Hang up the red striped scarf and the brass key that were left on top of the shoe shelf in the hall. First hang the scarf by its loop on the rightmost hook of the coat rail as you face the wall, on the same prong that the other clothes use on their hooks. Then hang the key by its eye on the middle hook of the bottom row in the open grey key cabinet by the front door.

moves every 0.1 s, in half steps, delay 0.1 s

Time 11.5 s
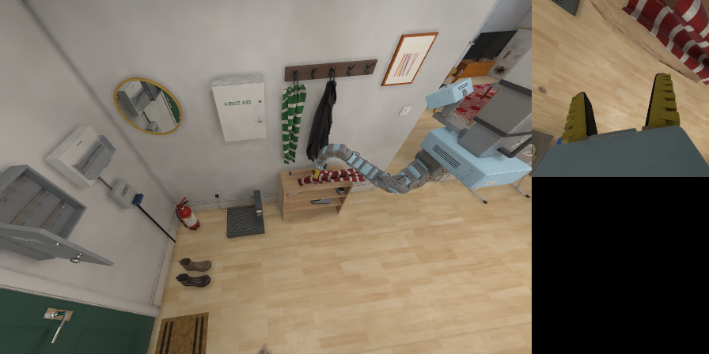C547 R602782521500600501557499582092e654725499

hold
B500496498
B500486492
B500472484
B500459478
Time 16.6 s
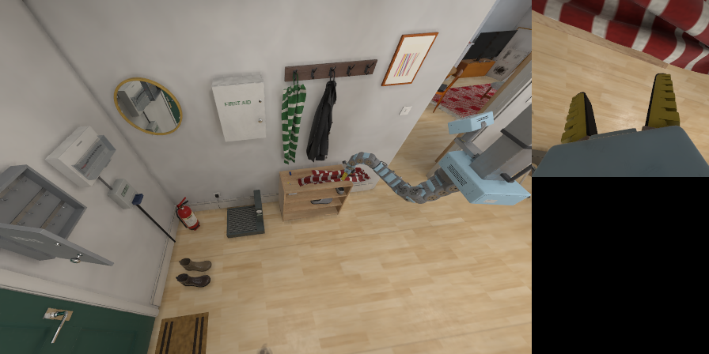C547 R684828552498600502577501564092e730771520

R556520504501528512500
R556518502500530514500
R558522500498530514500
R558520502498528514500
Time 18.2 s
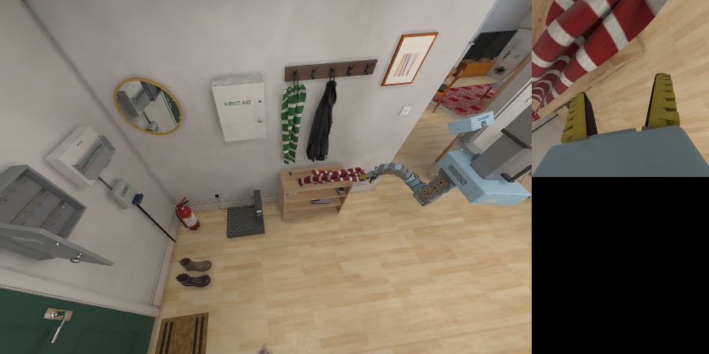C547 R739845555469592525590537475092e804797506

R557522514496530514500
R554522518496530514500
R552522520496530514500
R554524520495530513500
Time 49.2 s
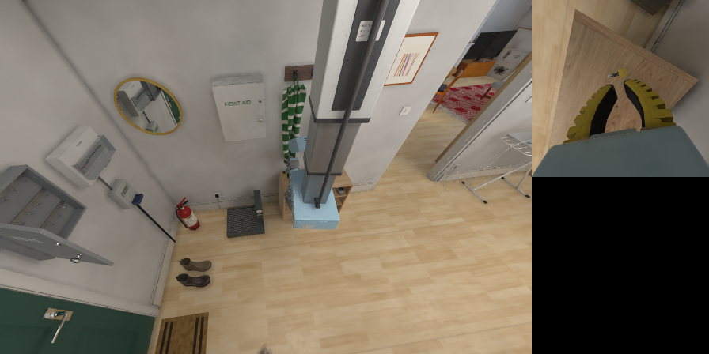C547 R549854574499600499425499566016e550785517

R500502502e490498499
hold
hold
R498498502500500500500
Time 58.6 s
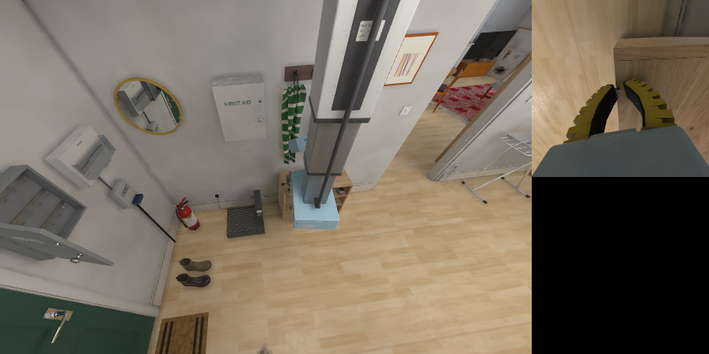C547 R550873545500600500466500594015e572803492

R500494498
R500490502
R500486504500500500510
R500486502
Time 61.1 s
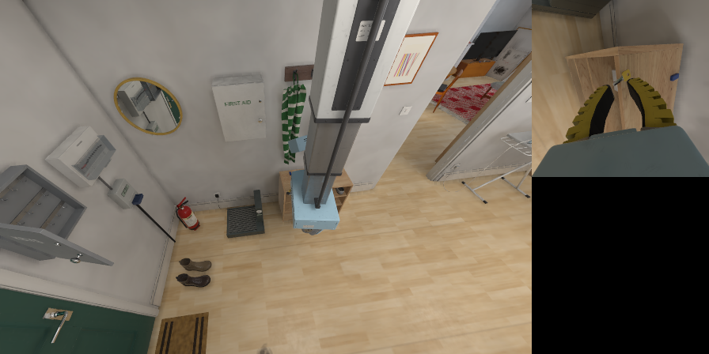C547 R552864535478576562474435571027e594815444

R500510502527506507500
R502510500531508509500
R500512498533508510500
R502514498533508508500
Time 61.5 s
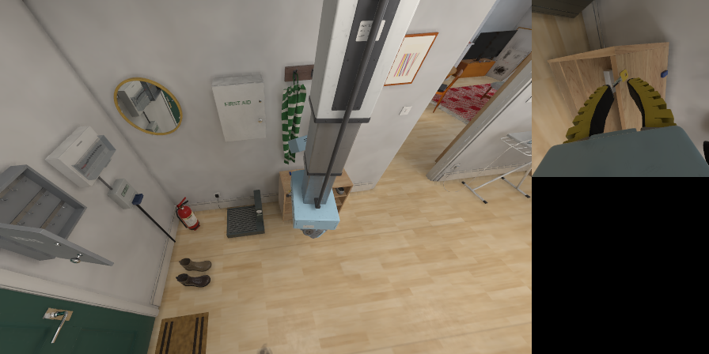C547 R552867535478560577481420557027e590825432

R502512498533508508500e444566440
R500512500533508508500e436564443
R500514498533510508500e439554453
R502514498533510508500
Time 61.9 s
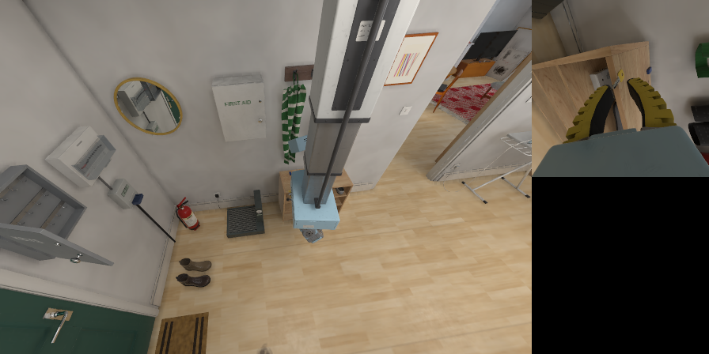C547 R552869535479541589488409540027e581835423

R500514498533510508500
R500512500533508508500
R500514500529508507500e482530502
R502510504525508507500e491524513
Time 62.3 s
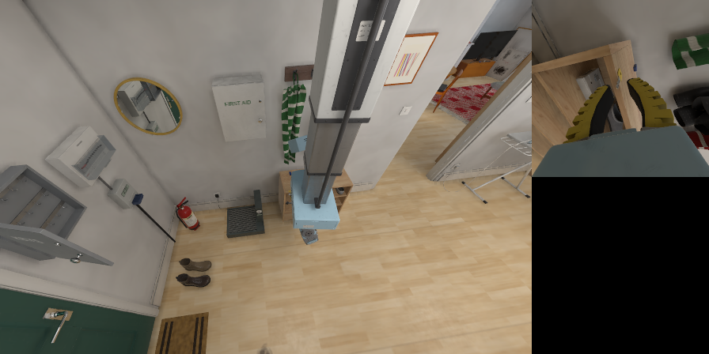C547 R552872535484514598496401514027e572845419

R501506510522508504500e492518521
R498504518514506504500
R495500524
R498502522
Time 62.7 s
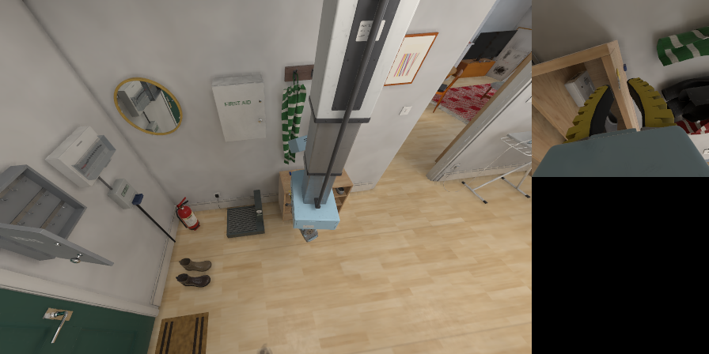C547 R552873537487501599500400501027e571848422

R498500520
R498498518e506498521
R499498512
R499500506
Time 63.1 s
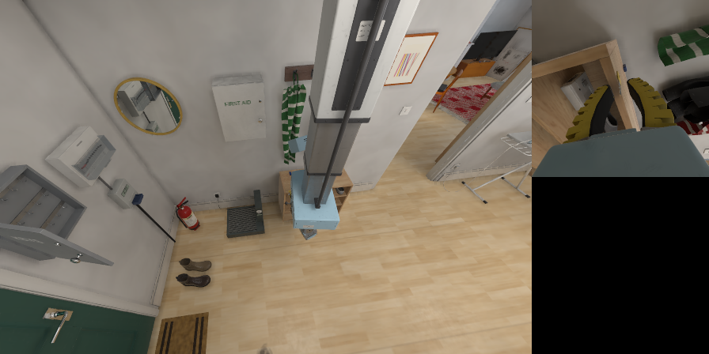C547 R552874541488501599500400501027e571848427

hold
R500498502500500500473
hold
hold
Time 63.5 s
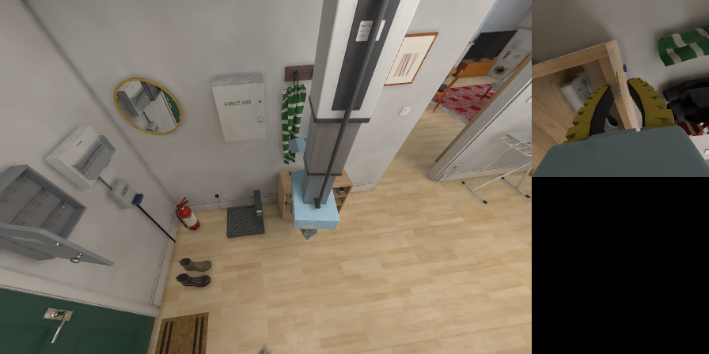C547 R552874542488501599500400501025e571848428

hold
hold
hold
hold
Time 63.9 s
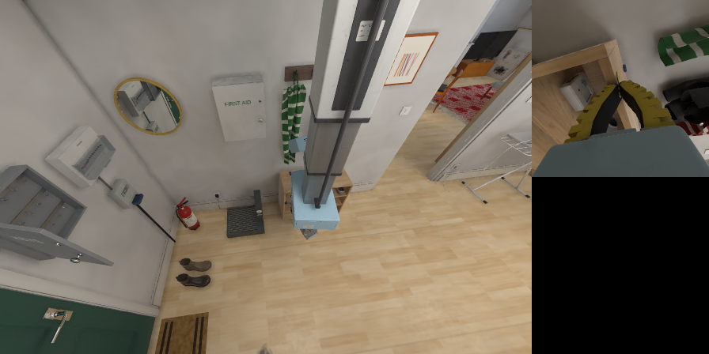C547 R552874542488501599500400501000e571848428

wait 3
R500496500
R500490500
R500480500e510492499
R500470504
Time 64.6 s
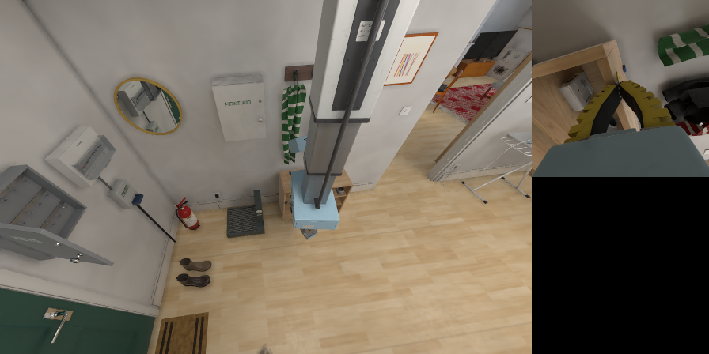C547 R552873542488501599500400501000e571847427

R498462514
R497458524
R497452532
R496450536
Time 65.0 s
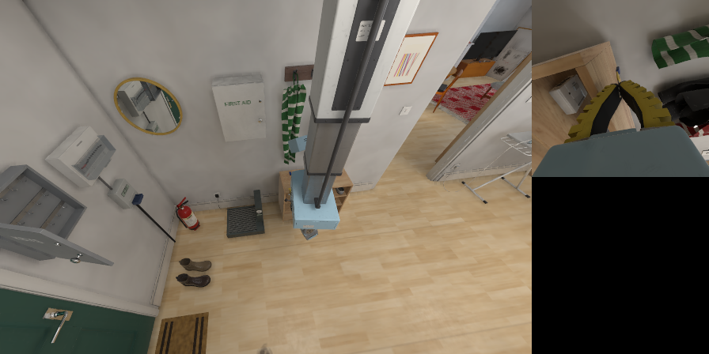C547 R551864545488501599500400501000e571845428

R496452534
R495456530
R496466522
R498482514
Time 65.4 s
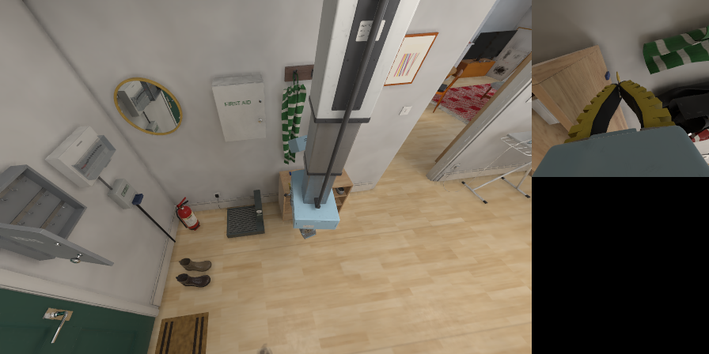C547 R550854553488501599500400501000e569843433

R502494504
hold
hold
hold
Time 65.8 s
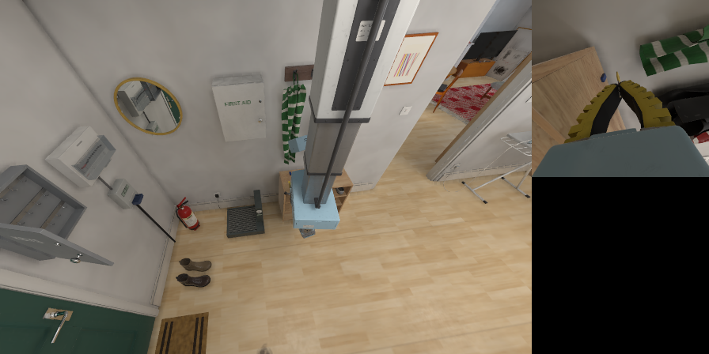C547 R550851554488501599500400501000e568843434

R496486504504498500500
R491468507506496501500
R487442513508494503500
R482418516511490505500
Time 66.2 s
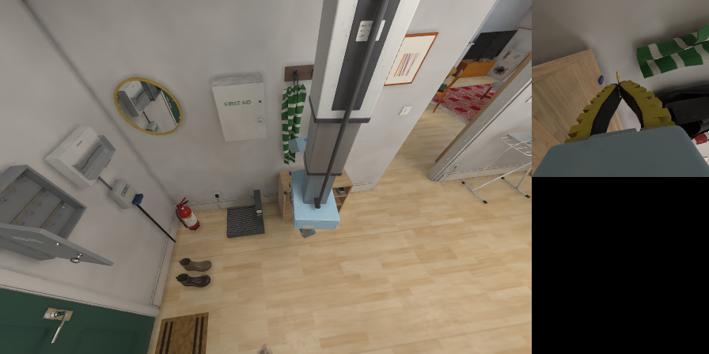C547 R549848555486499599500400499000e569842435

R478404518515486506500
R478402520516486504500
R476400519516486504500
R474398519515486506500
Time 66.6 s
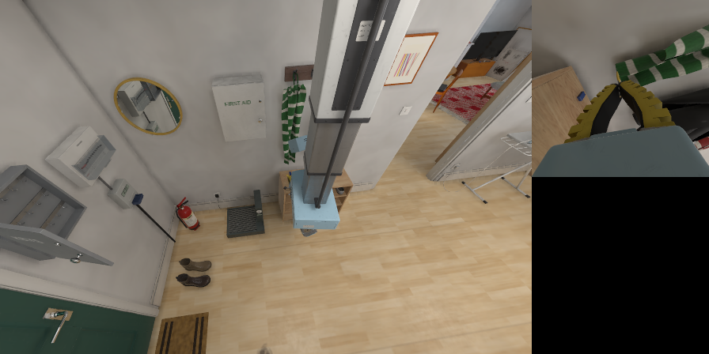C547 R545828559479489597504401489000e573837441

R476398517515488506500
R478400518516488504500
R476400516514488504500
R476398516514490504500
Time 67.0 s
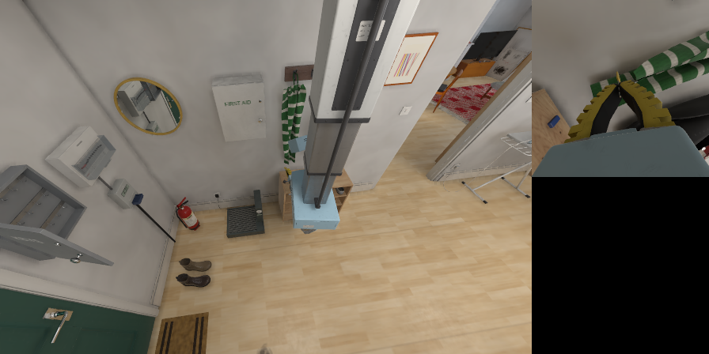C547 R539802564469476592510403478000e577828453

R476400514512490503500
R476402514512490503500
R476398514512490503500
R477400512510490505500
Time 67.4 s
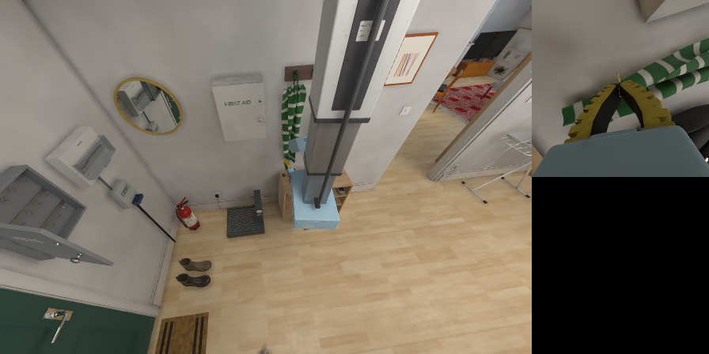C547 R533780567463467587514406470000e577821463

R475400511510492505500
R475400511510492503500
R479404510510492503500
R481412510510492503500
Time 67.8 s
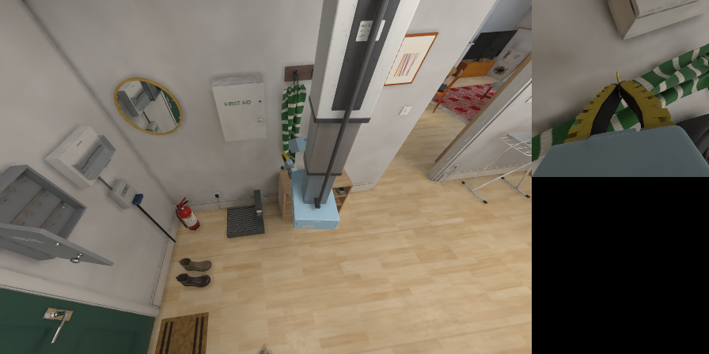C547 R528760569459460582519408465000e575816472

R485436506
R492460503504498500500
R496482502
hold
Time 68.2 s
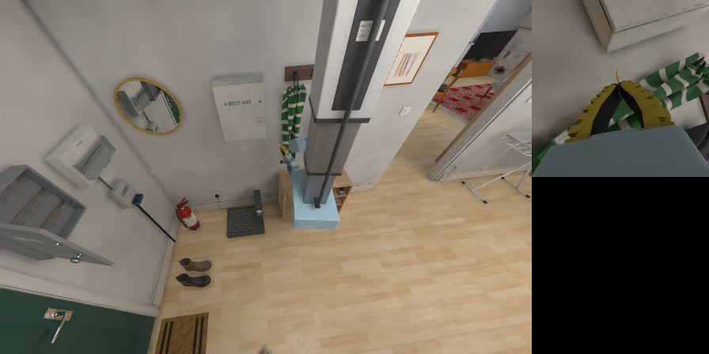C547 R525744571456456578521410461000e573809481

hold
hold
hold
B500502504
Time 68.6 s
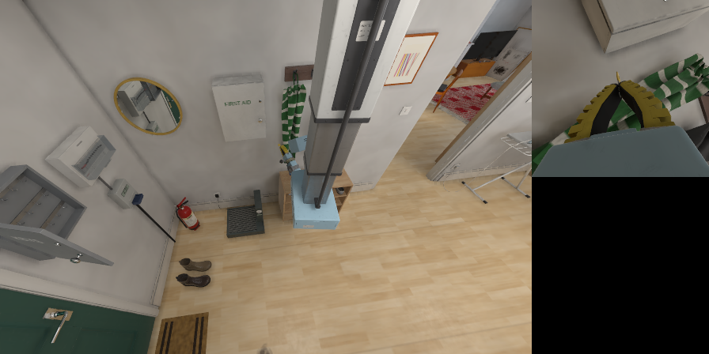C547 R525744571456456578521410461000e573809481

B499505511
B498508518
B498511526
B498515533
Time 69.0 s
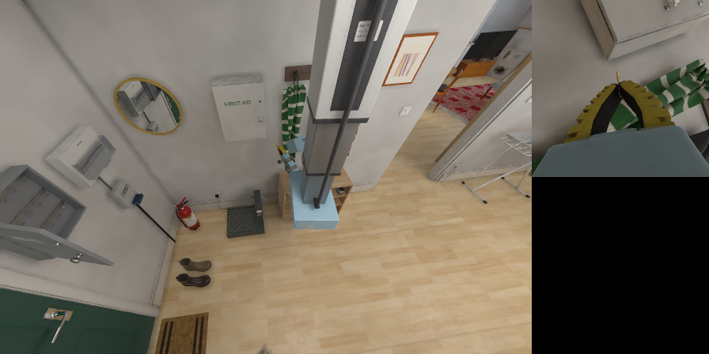C547 R517744570454456577522410462000e568809481

B498519540
B498523547
B499526553
B500529558
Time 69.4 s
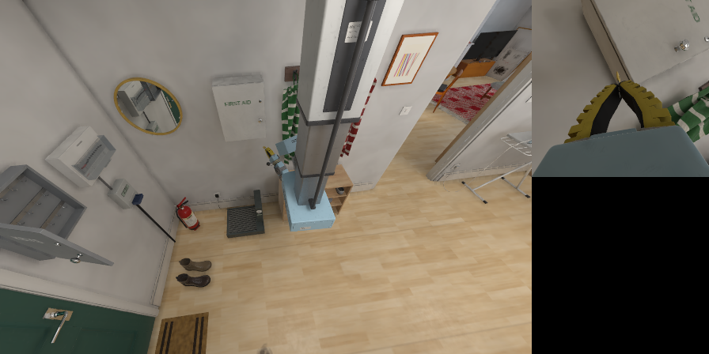C547 R482744562443456569528410465000e541809482

R500500500500498500500 B500532563
B502536568
B505538571
B508540575
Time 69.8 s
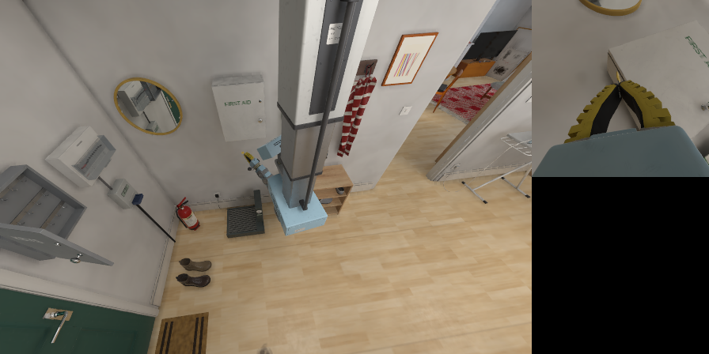C547 R440745548432456558533410471000e517809479

B510542577
B512543579
B516542581
B519541581
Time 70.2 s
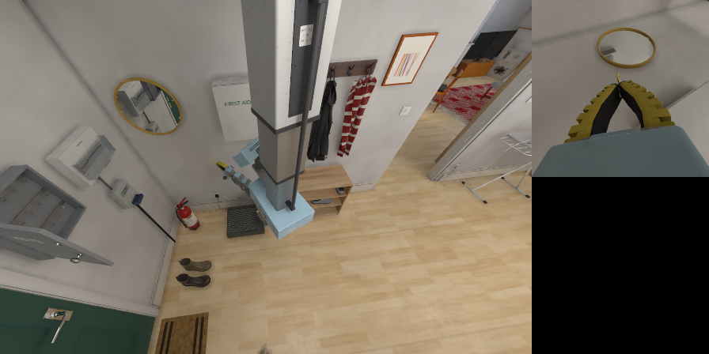C547 R378744515419455538540411481000e465809469

B521540580
B523539580
B525536578
B526532576
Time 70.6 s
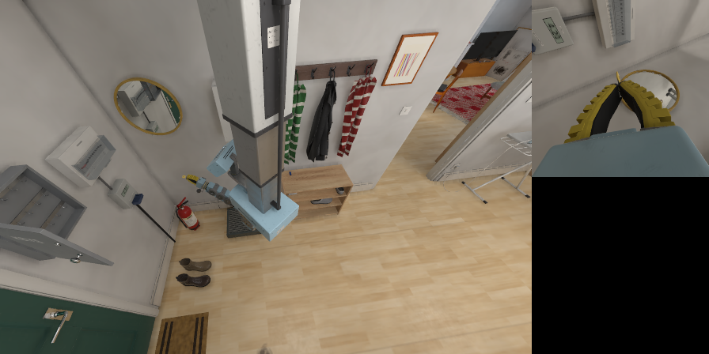C547 R335744482413455519544411490000e434809458

B526529573
B526526569
B525522564
R502500500 B524519560
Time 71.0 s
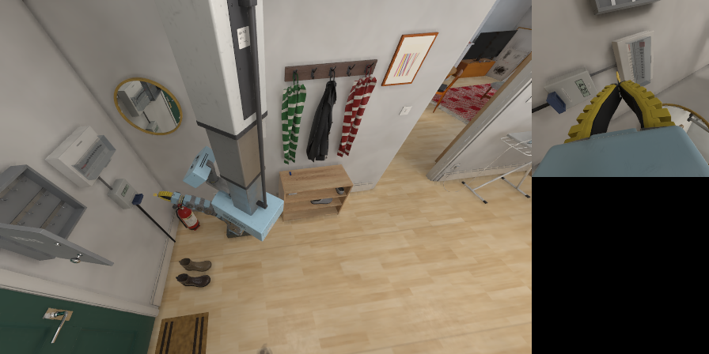C547 R298744442411455499545411500000e401809441

B522516554
B520513548
B517510542
B514508535
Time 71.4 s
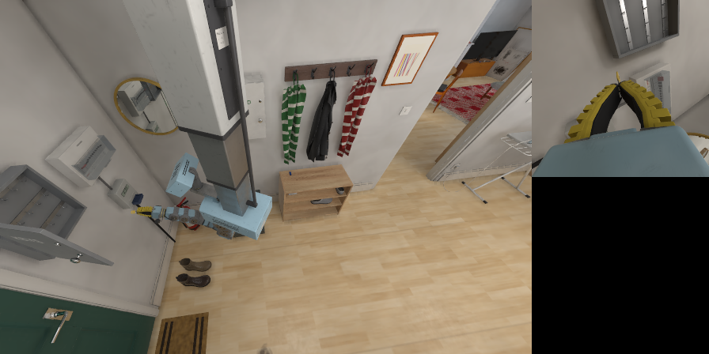C547 R278744410412455483544411508000e379809427

B512506528
B509504521
B505502514
B502501506
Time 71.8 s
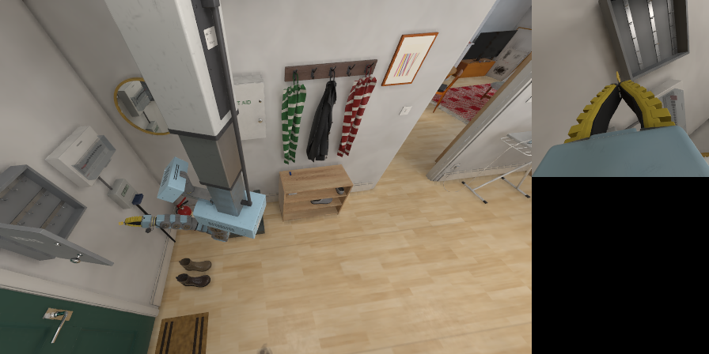C547 R269744392414455475543411512000e368809418

hold
hold
hold
hold
